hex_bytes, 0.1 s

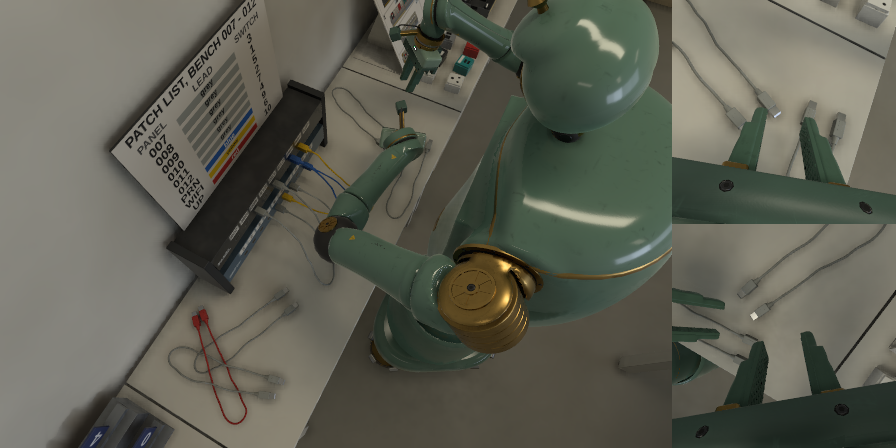R 177 823 784, -23 97 -8, -29 1 96, 33. L 166 911 676, 13 71 69, 98 1 -19, 33. Base. Camera 998, -2 91 41, 100 2 0

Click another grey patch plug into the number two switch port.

800800800800800800B3E7C887489E7B1807864B3E800800800
